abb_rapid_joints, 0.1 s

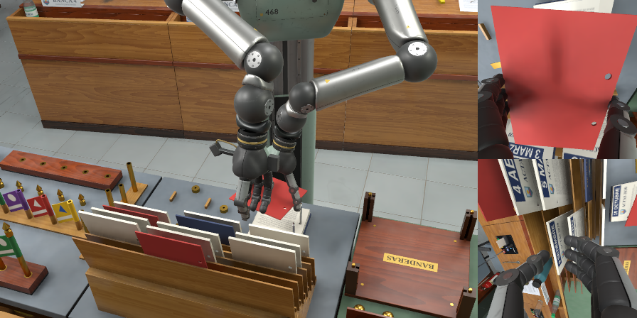R joints 110 9 -127 59 -66 21 -11, 729 -159 372, 22 -9 -97, -87 44 -24, 22, tips 0 -21 145, 23 19 146, 0 19 147, -23 19 146. L joints 71 10 -98 95 -61 -28 46, 466 -100 163, 19 -28 -94, 52 84 -14, 126, tips 0 83 140, 23 -80 142, 0 -80 143, -23 -80 143. Torso joints 888. Base. Camera 1560 -166 1165, -78 -1 -62, 4 100 -6
T_ROB_R: MoveAbsJ [110.3,8.6,-127.5,59.0,-65.8,20.8,-11.3], vmax, fine, tool0;
T_ROB_R: g_MoveTo 21.7;
T_ROB_R: Set_thumb [0.0,-20.8,145.1];
T_ROB_R: Set_index [23.0,18.8,146.2];
T_ROB_R: Set_middle [0.0,18.5,146.9];
T_ROB_R: Set_ring [-23.0,18.5,146.4];
T_ROB_L: MoveAbsJ [71.4,10.4,-97.8,95.4,-60.9,-28.0,46.1], vmax, fine, tool0;
T_ROB_L: g_MoveTo 126.1;
T_ROB_L: Set_thumb [0.0,82.8,140.4];
T_ROB_L: Set_index [23.0,-80.3,142.4];
T_ROB_L: Set_middle [0.0,-80.0,142.8];
T_ROB_L: Set_ring [-23.0,-79.9,142.9];
Set_torso [887.8];
Set_base [0.0,0.0,0.0];

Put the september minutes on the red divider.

T_ROB_R: MoveAbsJ [105.4,6.1,-126.1,51.4,-64.7,16.7,-19.0], vmax, fine, tool0;
T_ROB_R: g_MoveTo 21.8;
T_ROB_R: Set_thumb [0.0,-20.9,145.2];
T_ROB_R: Set_index [23.0,18.5,146.2];
T_ROB_R: Set_middle [0.0,18.7,146.8];
T_ROB_R: Set_ring [-23.0,18.7,146.4];
T_ROB_L: MoveAbsJ [70.9,2.2,-98.0,80.6,-70.7,-18.9,50.2], vmax, fine, tool0;
T_ROB_L: Set_thumb [0.0,64.0,147.9];
T_ROB_L: Set_index [23.0,-71.8,145.8];
T_ROB_L: Set_middle [0.0,-68.7,147.3];
T_ROB_L: Set_ring [-23.0,-68.5,147.5];
Set_base [0.0,0.1,0.0];
